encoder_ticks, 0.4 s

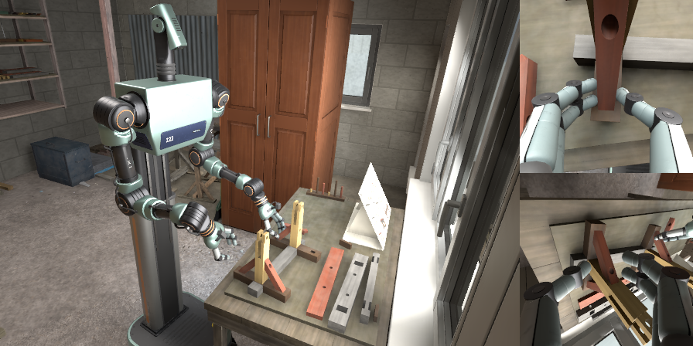R joints -8 -6 112 29 -96 -99, 399 -81 182, 12 57 -81, -26 81 53, 38, tips 0 -28 146, 12 28 147, -12 27 147. L joints -24 2 105 -1 -45 93, 412 256 74, 59 4 -81, 2 -100 -3, 21, tips 0 20 145, 12 -18 146, -12 -18 146. Torso joints 878. Base. Camera 1029 -849 915, -50 76 -40, 83 56 3
1959,1983,3317,2383,961,922,38,0,-28,146,12,28,147,-12,27,147,1773,2071,3242,2032,1541,3102,21,0,20,145,12,-18,146,-12,-18,146,878,0,0,2048

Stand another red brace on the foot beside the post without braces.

1959,1983,3318,2383,961,922,39,0,-28,146,12,28,147,-12,27,147,1738,2074,3299,2031,1521,3105,35,0,26,145,12,-25,146,-12,-25,146,879,0,0,2048
